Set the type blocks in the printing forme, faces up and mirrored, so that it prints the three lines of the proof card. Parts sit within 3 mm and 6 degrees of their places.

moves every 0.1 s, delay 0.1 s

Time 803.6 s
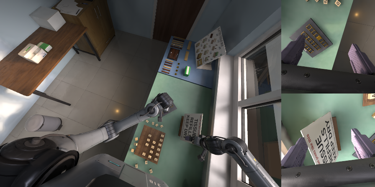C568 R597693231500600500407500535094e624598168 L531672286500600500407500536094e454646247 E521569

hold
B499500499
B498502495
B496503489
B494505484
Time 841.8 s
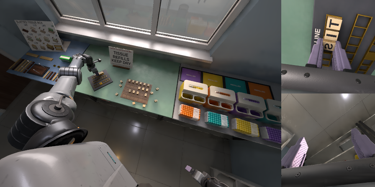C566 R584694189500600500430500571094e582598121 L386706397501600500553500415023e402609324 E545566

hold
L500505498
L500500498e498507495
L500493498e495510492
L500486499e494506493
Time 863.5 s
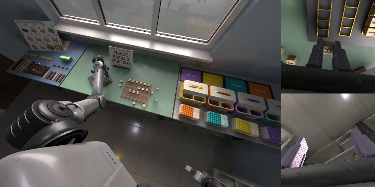C566 R584694189500600500430500571094e582598121 L410699389501600500451500587023e426639301 E545566

L485504508500496501500
L493505503
hold
L500501500
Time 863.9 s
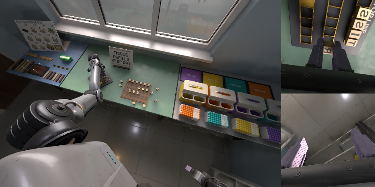C566 R584694189500600500430500571094e582598121 L404700392500600500447500585023e424637304 E545566

hold
hold
L500509500
L500517500500501500500e504497505
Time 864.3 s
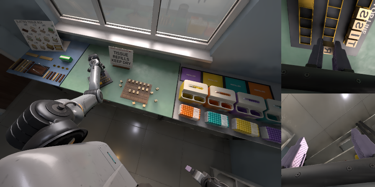C566 R584694189500600500430500571094e582598121 L404703392500600500447500585023e424637304 E545566

L500517500
L500512500
L500506500
hold
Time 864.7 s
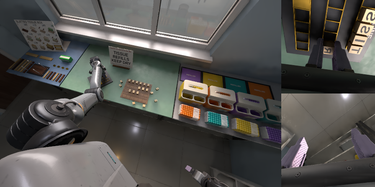C566 R584694189500600500430500571094e582598121 L404707392500600500448500585023e425636306 E545566

hold
hold
L500500500500500500513
hold
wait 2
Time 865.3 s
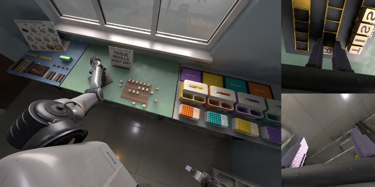C566 R584694189500600500430500571094e582598121 L404707392500600500448500585034e425636306 E545566

L500498500
L500489500
L501481499
L509483494
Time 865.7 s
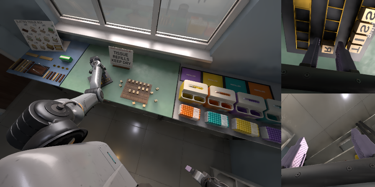C566 R584694189500600500430500571094e582598121 L404704392500600500448500585036e425636305 E545566

L519489487500499500500
L532496479500497500500
L541500473499497500500
L547501468499496500500
